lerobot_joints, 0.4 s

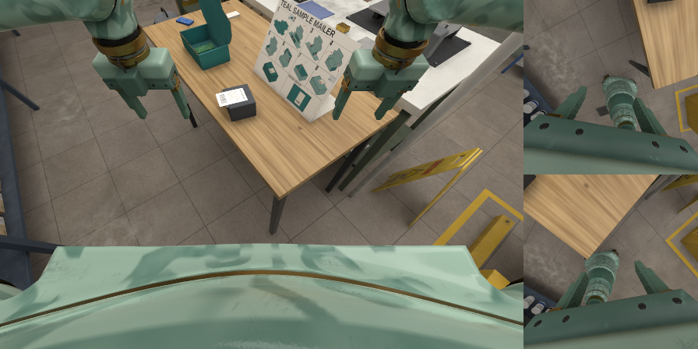R joints 103 49 -96 114 131 -107 99, 409 -208 1169, 0 1 -100, 1 -100 -1, 82. L joints 103 49 -96 114 132 -108 99, 411 208 1171, 0 0 -100, 0 -100 0, 83. Torso joints 460. Base. Head 0 62. Camera 96 -1 1478, 47 0 -88, 0 -100 0
{"right_j1.pos": 103.4, "right_j2.pos": 48.7, "right_j3.pos": -96.4, "right_j4.pos": 114.3, "right_j5.pos": 131.3, "right_j6.pos": -107.2, "right_j7.pos": 98.8, "right_grip.pos": 75, "left_j1.pos": 103.2, "left_j2.pos": 48.6, "left_j3.pos": -95.8, "left_j4.pos": 113.7, "left_j5.pos": 132.0, "left_j6.pos": -108.4, "left_j7.pos": 99.3, "left_grip.pos": 75, "t1.pos": 459.7, "forward.pos": 0.0, "left.pos": 0.0, "turn_left.pos": 0.0, "pan.pos": -0.1, "tilt.pos": 62.0}

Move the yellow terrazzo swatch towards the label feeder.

{"right_j1.pos": 103.4, "right_j2.pos": 48.6, "right_j3.pos": -96.4, "right_j4.pos": 114.2, "right_j5.pos": 131.3, "right_j6.pos": -107.2, "right_j7.pos": 98.9, "right_grip.pos": 75, "left_j1.pos": 103.2, "left_j2.pos": 48.6, "left_j3.pos": -95.8, "left_j4.pos": 113.6, "left_j5.pos": 132.0, "left_j6.pos": -108.4, "left_j7.pos": 99.2, "left_grip.pos": 75, "t1.pos": 459.7, "forward.pos": -13.2, "left.pos": -36.8, "turn_left.pos": 1.9, "pan.pos": -0.2, "tilt.pos": 61.9}
